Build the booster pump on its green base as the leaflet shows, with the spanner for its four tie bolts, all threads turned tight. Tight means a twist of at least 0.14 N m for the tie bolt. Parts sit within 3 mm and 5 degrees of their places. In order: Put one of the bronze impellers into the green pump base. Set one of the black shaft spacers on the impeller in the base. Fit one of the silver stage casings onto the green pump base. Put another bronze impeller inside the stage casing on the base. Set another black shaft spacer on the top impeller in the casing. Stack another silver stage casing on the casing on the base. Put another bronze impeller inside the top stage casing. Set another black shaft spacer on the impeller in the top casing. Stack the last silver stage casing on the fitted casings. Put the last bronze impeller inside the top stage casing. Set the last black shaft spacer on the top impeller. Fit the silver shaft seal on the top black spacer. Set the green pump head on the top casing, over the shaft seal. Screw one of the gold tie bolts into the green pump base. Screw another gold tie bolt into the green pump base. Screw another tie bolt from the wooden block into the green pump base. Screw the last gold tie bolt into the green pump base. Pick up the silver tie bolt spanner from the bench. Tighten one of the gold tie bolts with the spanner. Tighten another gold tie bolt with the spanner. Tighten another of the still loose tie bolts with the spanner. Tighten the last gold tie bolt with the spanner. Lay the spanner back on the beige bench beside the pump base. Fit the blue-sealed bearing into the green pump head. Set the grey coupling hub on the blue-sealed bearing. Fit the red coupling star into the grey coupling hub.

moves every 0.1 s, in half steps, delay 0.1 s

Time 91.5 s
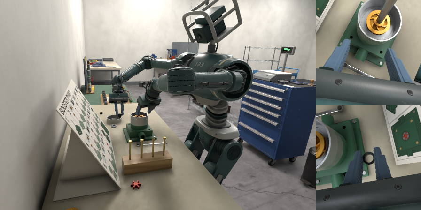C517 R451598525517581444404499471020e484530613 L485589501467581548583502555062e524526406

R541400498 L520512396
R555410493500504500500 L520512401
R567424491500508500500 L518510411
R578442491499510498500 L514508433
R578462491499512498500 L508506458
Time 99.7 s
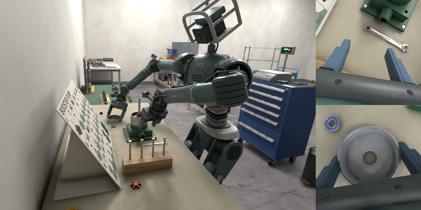C517 R431625571474581447410500544098e499537627 L492593469468581548584501555062e554526385

R502482499500500500490
R503462496500500500490
R512438488500496500500
R522420478500492500500
R534414465500490500500
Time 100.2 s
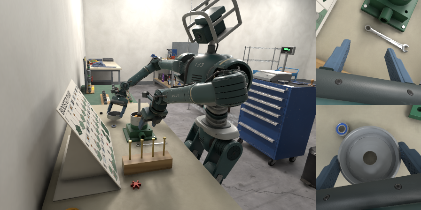C517 R433616569475581447410500543098e501534629 L492593469468581548584501555062e554526385

R545414455500488500500
R549416451500486500500
R549414451498486501500
R548416452497486499500
R549416451499486498500
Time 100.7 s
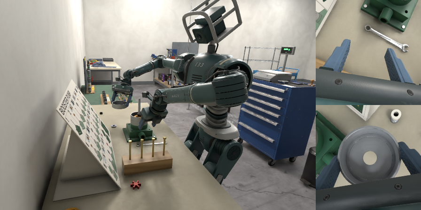C517 R445593557481581444405500532098e509530634 L492593469468581548584501555062e554526385

R549414451500484500500
R549416449500484500500
R554422447500482500500
R558430440498478501500
R565444432497472499500
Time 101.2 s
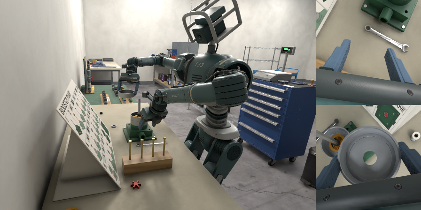C517 R459571543489581442401499517098e510527634 L492593469468581548584501555062e554526385

R569458428499468498500
R569480428500464500500
R565494432500464500500
R549504449499472498500
R531506469497482499500e479488479
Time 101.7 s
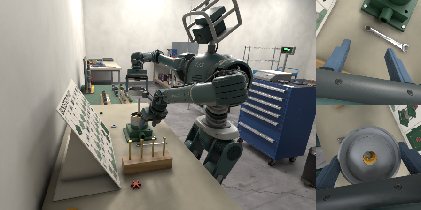C517 R477564525508581442401500487098e500521627 L492593468468582548584501555062e554526385

R515504486498490501500e491492491
Re498494496
hold
hold
R498508501497500499500
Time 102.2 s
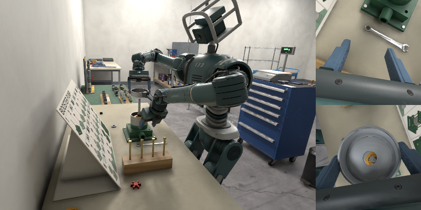C517 R479565522511581442402500480098e497519624 L492593469468581548584501555062e554527385

R498520501
R498524501
R500522500
R500522500
R501526502
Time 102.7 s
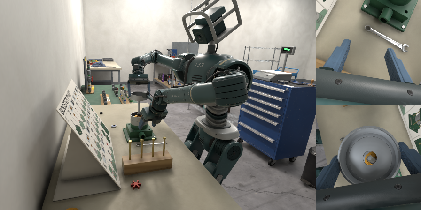C517 R479571522512580441402500480098e496521624 L492593469468581548584501555062e554526385

R501540502
R500556500
R500570500
R500570500
R501558502
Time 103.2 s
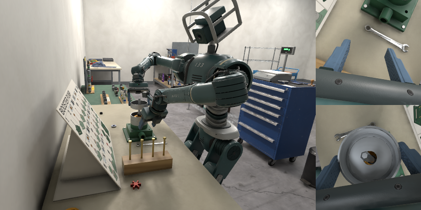C517 R479585522512580441402500480098e495525624 L492593469468581548584501555062e554526385

R500538500
R500526500
R500518500
R501510502
hold
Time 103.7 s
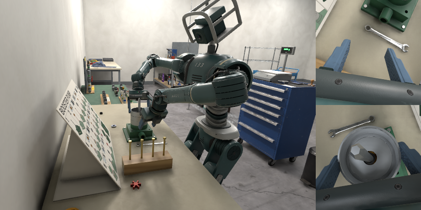C517 R479594522512580441402500480098e493528622 L492593469468581548584501555062e554526385

R500498500
hold
R500500500500500500512 L500500500500500500512
hold
hold
R500500500
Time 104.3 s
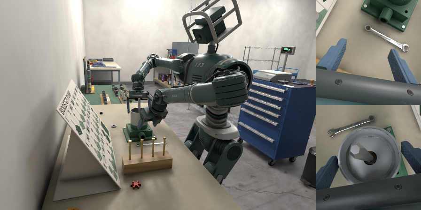C517 R479594522512580441402500480110e493528622 L492593469468581548584501555074e554526385

R499496503 L499500498
R498484510 L494496483500496500500
R495470522 L486492462500488500500
R494452537 L476488438500480500500
R488440548500502500500 L467484416500474500500e548492485
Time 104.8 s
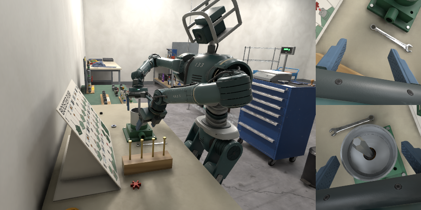C517 R479590525512580441402500480110e496528625 L490591463465581546580501560074e556526384

R474452560500510500500 L464482404500470500500
R457476570500520500500 L461482399500468500500
R441506574500530500500 L458480398500468500500
R430530575500536500500 L459480395500468500500
R425542575502540499500 L459480395498468501500
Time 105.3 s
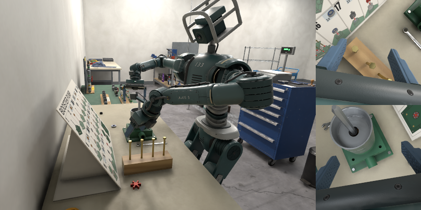C517 R468583543501580440400500498110e510530635 L480586436453581535560500580074e568526381

R426542577502540499500 L460482397498468501500
R425542577500540500500 L462482396500468500500e511492499
R426542577500540500500 L462482396500468500500e503490501
R427540578500542500500 L459488395498468501500e492494502
R427540578501542502500 L458500398500470500500e481498503
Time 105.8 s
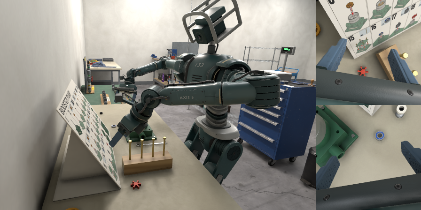C517 R448594564480580444406501535110e516533638 L470581408445581520534500594074e573525381

R425542579503540501500 L458518401500472500500
R425542579502540499500 L457538408500474500500
R425540579500540500500 L458558420498480501500
R428540580500540500500 L460574433498484501500
R428540580500540500500 L462586445500488500500
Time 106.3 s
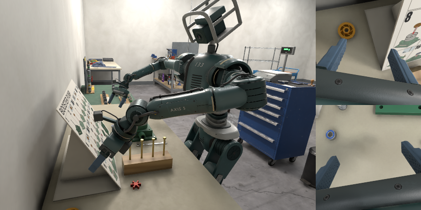C517 R428605585461581456426500567110e514533637 L459590383442581507512500599074e565527382

R430540579500540500500e460496477 L464592455500492500500e470524511
R433538576503540501500 L467590460498494501500e445546520
R436530569503536501500 L469582464498496501500e449556523
R454528552500526500500 L479564475500496500500
R469518533500516500500 L488540484
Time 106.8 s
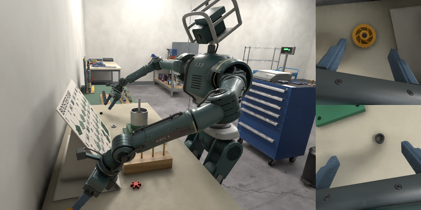C517 R410616605448581472453500588110e503533631 L450613372442581503505500600074e551539387

R487508518500508500500 L495518494
R496502506501504502500 L499506498
hold
hold
R490510494500500500460 L487510502
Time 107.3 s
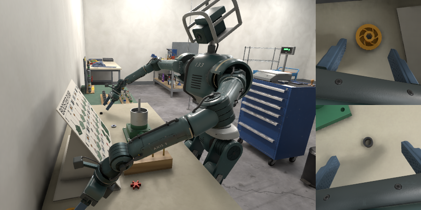C517 R407617609446581475458500591110e500534629 L449616370441581502505500600074e548543389

R479520490500498500460 L476520501
R471528487499498498460 L470528502
R471528487499500498460 L470528502
R479526488502500499460 L474524502
R482522491501500502461 L480522501
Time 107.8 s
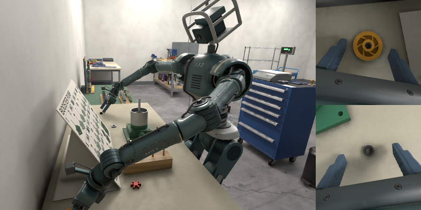C517 R401623606447581475458500591077e494538623 L443622371441581503505500600074e541549394

R486518494 L485520501
R489518496500500500500 L487518502
R494510496 L492512502
hold
R500500500
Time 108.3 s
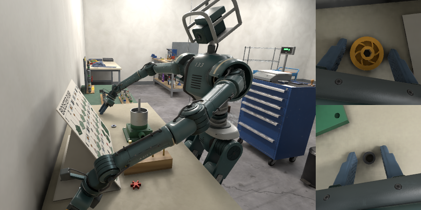C517 R398627605447581475457500591042e491543619 L439626371441581503505500600074e534554400

hold
L499500498500500500460
L499498498500500500460
L501500502500500500460
L501500502500500500460
L500500500500500500490
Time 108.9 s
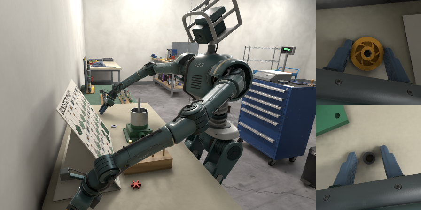C517 R399627605447581475458500591042e491543619 L439626371441581502505501600056e534554400

L500500500500500500490
L500498500500500500490
L500482500
L499458498
L499430498500502500500
L501410502e523434469
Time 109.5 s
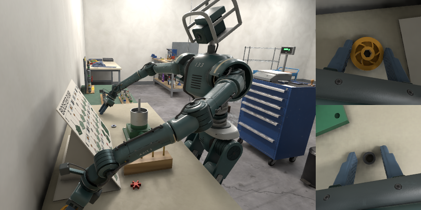C517 R398627605447581475458500591042e491543619 L439620371441581502505501600055e536551398

L501396502500504500500
L501388502500506500500
L501388502500506500500
L500390500500506500500
L500390500500506500500e506450495
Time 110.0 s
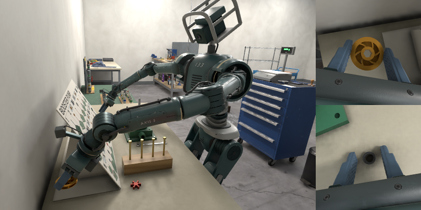C517 R399627605447581475458500591042e491543619 L440592371441581505509501600055e542535391

L499386503500508500500e504448500
L502388508500508500500e505450502
L504390516500506500500
L508402538500506500500
L515414562500506500500
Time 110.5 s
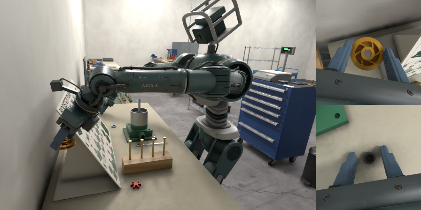C517 R399627605447581475458500591042e491543619 L440562374442581508515501599055e544522391

L521440583502508499500
L525464597e533472490
L527484605500506500500e530474492
L527494609500506500500e524480495
L527500609502506499500e515482499
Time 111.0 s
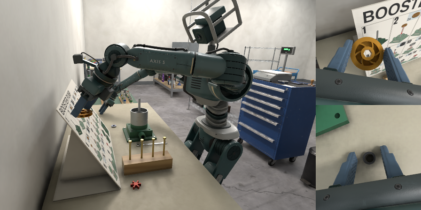C517 R399627605447581475458500591042e491543619 L446551398443581511521501598055e552513389

L527500609502506499500
L528502611500506500500
L527500609
L527500609500504500500
L527500609502506499500e482474518
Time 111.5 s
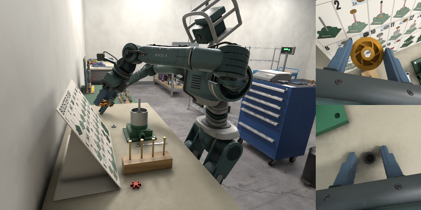C517 R399627605447581475458500591042e491543619 L453551428443581513524501597055e553509389

L527498609502506499500e478470522
L528500607500506500500e473470527
L529502608500506500500
L528506607500506500500
L526508607500506500500
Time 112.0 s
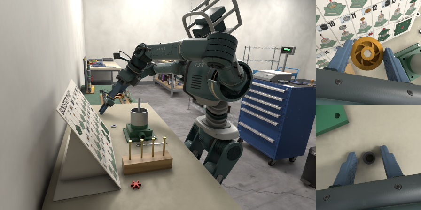C517 R399627605447581475458500591042e491543619 L461551458444581516529501596055e546501396

L526514607502506499500e455474549
L527518609502506499500
L528522607500508500500
L527526605500508500500
L527530605500508500500e448490570
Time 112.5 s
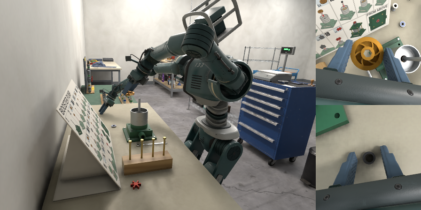C517 R399627605447581475458500591042e491543619 L467556487445581519535501594055e533495410

L527530605501510502500e450492576
L526528603501510502500e454498578
L526528599502508499500e457504579
L522526590502506499500e464508576
L518518567500506500500
